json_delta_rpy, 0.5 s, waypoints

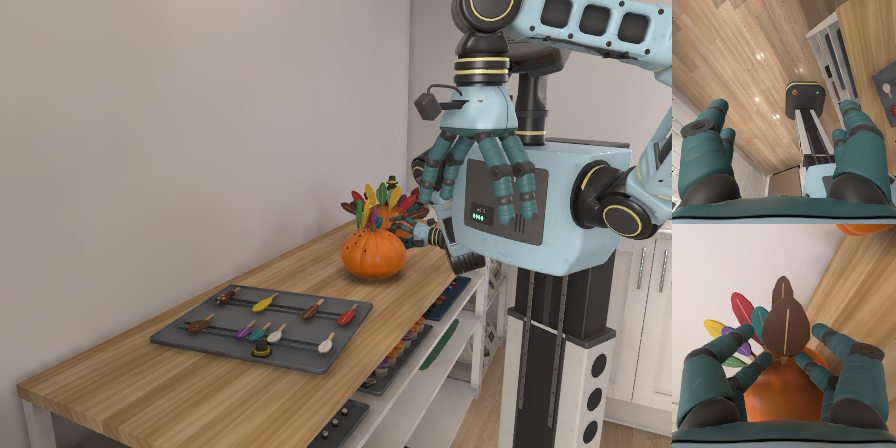R -143 -671 119, 51 -86 -1, -35 -20 -92, 59, tips 19 -38 130, 19 36 131, -19 20 131, -19 -21 131. L 448 239 458, 0 0 -100, 0 -100 0, 112, tips 19 66 131, 19 -66 131, -19 -66 131, -19 66 131. Base. Camera 907 668 587, -51 -82 -25, -85 53 -1

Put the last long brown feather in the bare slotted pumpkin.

{"right": {"position": {"x": -3.2, "y": 5.5, "z": -0.2}, "grip": 0.47, "thumb": {"thumb_x": 0.0, "thumb_y": 3.9, "thumb_z": 1.0}, "index": {"index_x": 0.0, "index_y": -1.6, "index_z": 0.0}, "middle": {"middle_x": 0.0, "middle_y": 14.0, "middle_z": 0.0}, "ring": {"ring_x": 0.0, "ring_y": -12.5, "ring_z": 0.1}}, "base": {"forward": 0.0, "left": -0.1, "turn_left": 0.0}}
